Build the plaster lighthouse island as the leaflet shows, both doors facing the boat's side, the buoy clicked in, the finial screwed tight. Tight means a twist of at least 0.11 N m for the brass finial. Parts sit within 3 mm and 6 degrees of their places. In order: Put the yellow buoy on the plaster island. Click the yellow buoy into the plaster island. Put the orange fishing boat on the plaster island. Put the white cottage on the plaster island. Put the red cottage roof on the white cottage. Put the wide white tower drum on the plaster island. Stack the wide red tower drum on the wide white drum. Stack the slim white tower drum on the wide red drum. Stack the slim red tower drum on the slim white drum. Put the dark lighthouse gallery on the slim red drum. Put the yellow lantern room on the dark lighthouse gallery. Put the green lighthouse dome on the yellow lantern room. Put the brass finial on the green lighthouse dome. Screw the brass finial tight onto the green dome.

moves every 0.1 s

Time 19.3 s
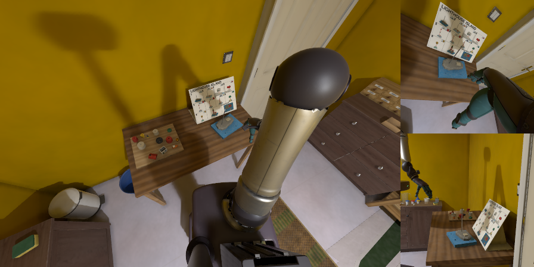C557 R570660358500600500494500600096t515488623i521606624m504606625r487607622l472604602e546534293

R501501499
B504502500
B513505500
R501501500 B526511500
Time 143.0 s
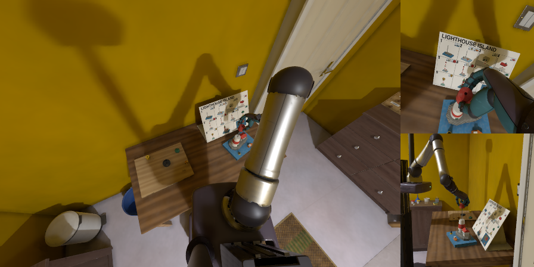C556 R566674379463592487470501595031t515523624i524568625m507569625r490542556l478542551e559557323

R500507499
R500505499
R500503499
hold
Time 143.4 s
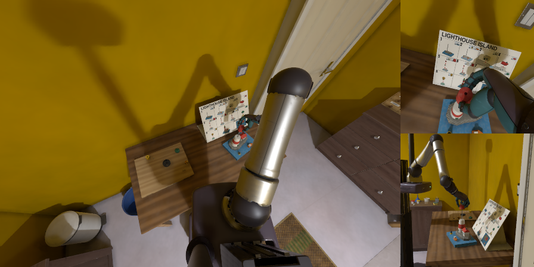C556 R566675379463592487470501595031t515523624i524568625m507569625r490542556l478542551e559558324

hold
hold
R500513499
R500528499
R500544499
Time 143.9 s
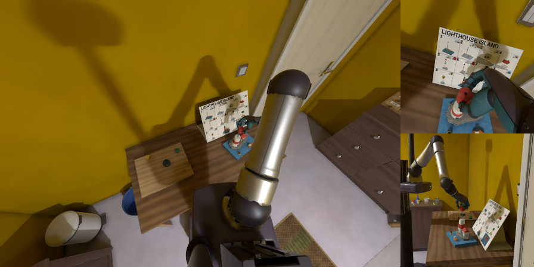C556 R567680379463592487470501595031t515523624i524568625m507570625r490542556l478542551e560560326

R500551499
R499547499
R499537498
R500522499
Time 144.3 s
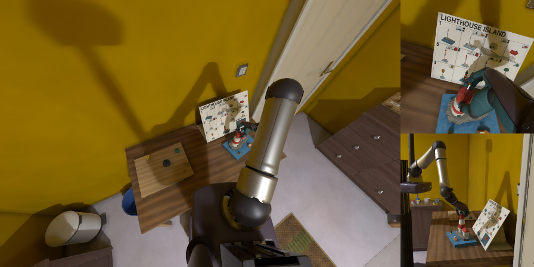C556 R566693379463592487470501595031t515523624i524568625m507569625r490542556l478542551e564571332

hold
R500503499
hold
hold
Rt502513497i499495499m499494498
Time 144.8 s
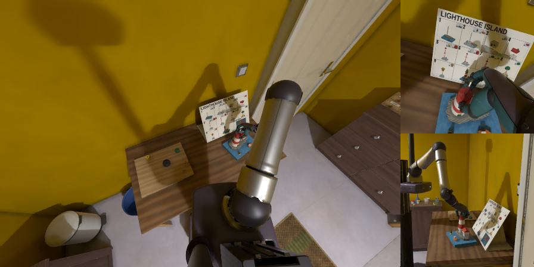C556 R566696379463592487470501595031t515523624i524568625m507570625r490542556l478542551e565573333

Rt501504500i500498500m500498500
Rt500499500i500501500m500501500
Rt499497500i500503500m500503500
Rt500495500i500505500m500505500
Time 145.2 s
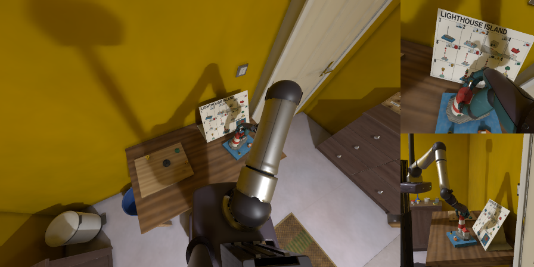C556 R566696379463592487470501595036t515521624i524571625m506572625r490542556l478542551e565573333

Rt500483500i500517500m500517500r500500503l501498502
Rt500485500i500516500r500499504l500499502
Rr500498507l500498505
Rr500500504l500500504
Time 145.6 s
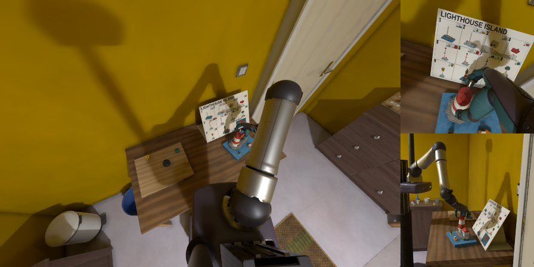C556 R566696379463592487470501595067t515505624i524587625m506588625r490541562l478540555e565573333

Rr499500504l500500502
Rr500500502l500500502
Rr500500502
Rr500500502
Rr500499501l501500501
R500497499r500499501l501500501
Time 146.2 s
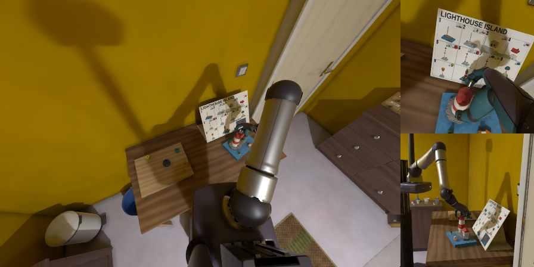C556 R566696379463592487470501595068t515505624i524588625m506588625r490541566l478540558e565573333

R499486499
R496473498501500499500l500499501e494478489
R486457495
R474447490502500498500
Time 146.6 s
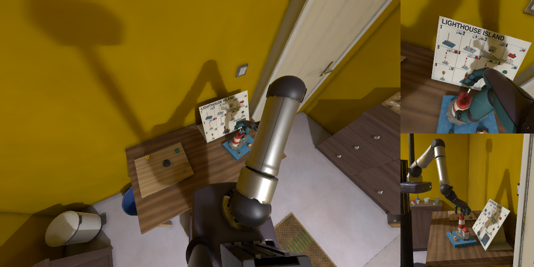C556 R564688379464592488470500595068t515505624i524588625m506588625r490540566l478539559e563567330

R458450486503500497500
R445460482504499496500
R434476479504499495500
R429488478504499494500
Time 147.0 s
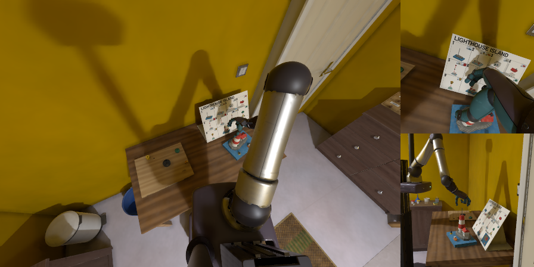C556 R548676374468594492469498595068t515505624i524588625m506588625r490540566l478539559e553553321

R426498477503499494500
R426505476503499494500
R427510476503498494500
R427515476503498494500
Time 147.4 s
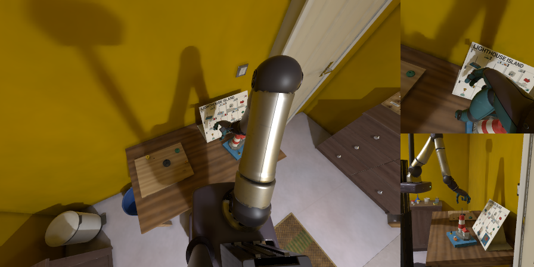C556 R528677368473596495468496595068t515505624i524588625m506588625r490540566l478539559e543547317

R428518476502498494500
R429521476502499494500
R430523477502499494500e428514502
R432526478502499493500
